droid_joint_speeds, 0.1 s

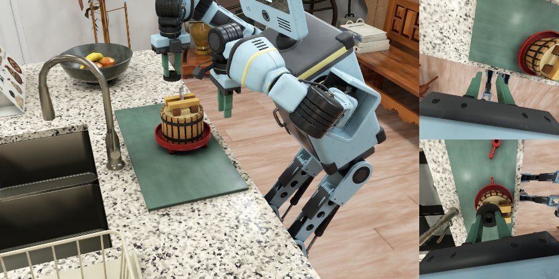R joints 153 12 -96 74 -58 101 -36, 497 -36 258, 1 -1 -100, -99 -17 -1, 27. L joints 147 47 -84 111 -60 107 -108, 408 210 227, -1 -1 -100, 4 -100 1, 32. Torso joints 390. Base. Camera 801 1272 814, -27 -81 -52, -95 31 0

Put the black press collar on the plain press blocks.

[-0.01, -0.11, 0.01, 0.11, 0.01, -0.12, 0.31, 0.84, 0.01, 0.00, 0.00, 0.01, 0.01, 0.00, 0.01, 0.71, 0.000, 0.000, 0.000, 0.00]
